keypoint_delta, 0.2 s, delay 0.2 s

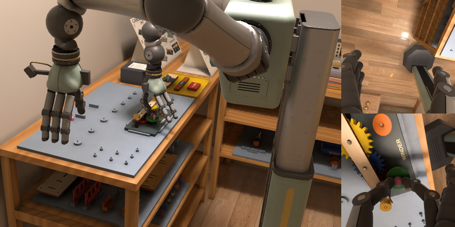R -22 731 1529, 2 100 -3, 82 -3 -57, 10, tips 0 -15 145, 23 88 140, 0 13 147, -23 92 138. L -209 480 931, 0 100 0, 21 0 98, 126, tips 0 76 145, 23 -74 147, 0 -74 147, -23 -74 147. Base. Camera 806, 3 43 90, 100 -6 0

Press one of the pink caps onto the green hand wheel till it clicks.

R500500500496500503503499498t500499500i500500500m500501500r500501499 L500500500500500500500500500 B500500500
